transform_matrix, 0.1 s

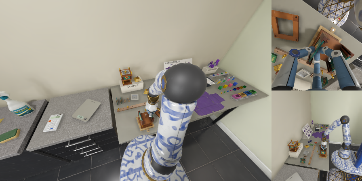R 356 -89 124, -1 -4 -100, -2 100 -4, 7, tips 0 -15 146, 9 6 146, -8 6 146. Base. Camera 19 129 760, 68 -19 -70, -27 -96 0
matrix: -1.000 -0.023 -0.014 0.356 -0.022 0.999 -0.036 -0.089 0.015 -0.036 -0.999 0.124; gripper: 0.007; thumb: 0.000 -0.015 0.146; index: 0.009 0.006 0.146; middle: -0.008 0.006 0.146
base: 0.000 0.000 0.000

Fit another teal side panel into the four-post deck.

matrix: -1.000 -0.023 -0.013 0.360 -0.022 0.999 -0.036 -0.086 0.014 -0.036 -0.999 0.149; gripper: 0.009; thumb: 0.000 -0.014 0.146; index: 0.010 0.006 0.146; middle: -0.009 0.006 0.146
